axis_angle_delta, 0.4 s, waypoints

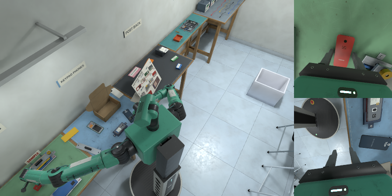R 353 -91 119, 0 0 -100, 96 27 0, 42. L 453 839 12, -1 0 -100, 89 46 0, 63. Base. Camera -413 391 1622, 49 -37 -79, -62 -78 -2

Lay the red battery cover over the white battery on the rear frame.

right position: 0.0 0.0 0.0; rotation: -0.28 0.48 0.83 0.6
left position: 0.0 0.0 0.1; rotation: 0.12 -0.27 -0.96 0.7; gripper: 5.0
base: 0.0 0.0 0.0
